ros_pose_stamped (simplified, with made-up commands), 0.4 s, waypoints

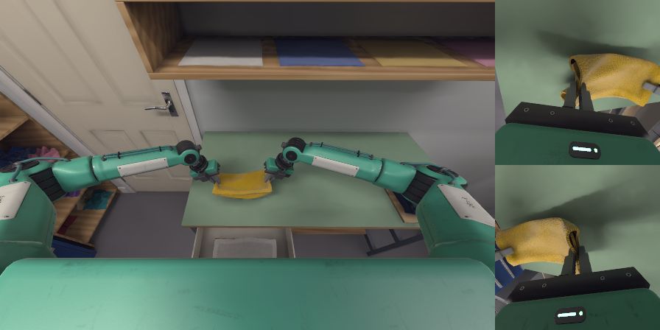R 533 -92 900, -1 36 -93, 3 -93 -36, 8. L 524 137 898, 1 -36 -93, 3 -93 36, 7. Base. Head 0 52. Camera 131 0 1526, 61 0 -79, 0 -100 0
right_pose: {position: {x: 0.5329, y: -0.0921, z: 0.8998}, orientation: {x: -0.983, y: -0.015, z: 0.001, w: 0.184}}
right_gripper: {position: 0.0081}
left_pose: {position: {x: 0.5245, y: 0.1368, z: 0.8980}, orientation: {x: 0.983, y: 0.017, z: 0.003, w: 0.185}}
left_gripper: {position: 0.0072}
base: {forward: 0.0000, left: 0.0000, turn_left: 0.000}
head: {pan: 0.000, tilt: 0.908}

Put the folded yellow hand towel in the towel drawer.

right_pose: {position: {x: 0.3795, y: -0.0983, z: 0.9115}, orientation: {x: -0.981, y: -0.005, z: -0.003, w: 0.192}}
right_gripper: {position: 0.0052}
left_pose: {position: {x: 0.3781, y: 0.1307, z: 0.9102}, orientation: {x: 0.982, y: 0.005, z: 0.001, w: 0.189}}
left_gripper: {position: 0.0067}
base: {forward: 0.0001, left: 0.0001, turn_left: 0.000}
